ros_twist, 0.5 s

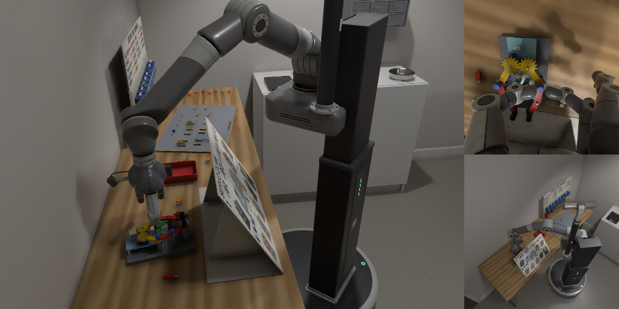R 208 664 931, -2 2 -100, 78 -62 -3, 15, tips 0 -21 158, 30 102 173, 0 17 160, -30 102 173. Base. Camera -486 1220 1611, 52 -70 -50, -81 -58 -4

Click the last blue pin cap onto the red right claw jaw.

twist: {linear: {x: 0.069, y: -0.093, z: 0.048}, angular: {x: -0.01, y: 0.00, z: -0.31}}
gripper: {position: 0.018}
thumb: {thumb_x: 0.000, thumb_y: -0.002, thumb_z: 0.000}
index: {index_x: 0.000, index_y: 0.024, index_z: -0.018}
middle: {middle_x: 0.000, middle_y: 0.000, middle_z: 0.000}
ring: {ring_x: 0.000, ring_y: 0.023, ring_z: -0.018}
cmd_vel: {linear: {x: 0.000, y: 0.000}, angular: {z: 0.000}}
